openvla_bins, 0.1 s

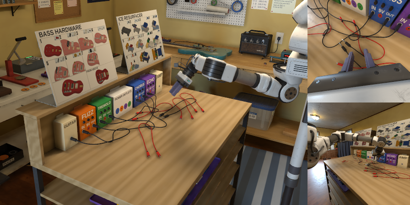R 107 -56 1768, -62 77 15, -28 -39 88, 30. Base. Camera 1600, 3 -92 -39

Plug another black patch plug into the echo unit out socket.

126 135 118 129 107 118 71 128 128 128
